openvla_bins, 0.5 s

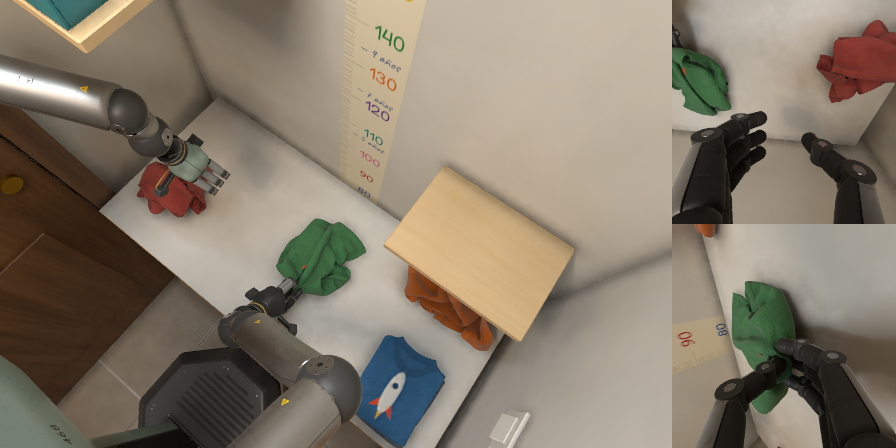R -116 166 1124, 42 -26 87, -46 77 45, 0, tips 0 -6 143, 23 1 144, 0 12 148, -23 3 145. L -303 -118 1018, 17 19 97, -79 -56 25, 40, tips 0 29 145, 23 -28 147, 0 -28 146, -23 -28 147. Base. Camera 1176, 1 -35 -94

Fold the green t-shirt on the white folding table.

111 153 135 131 130 127 0 128 129 127 128 128 128 128 128 128 128 128 128 128 128 128 128 128 128 80 128 128 128 128 128 128 128 128 128 128 128 128 128 128 128
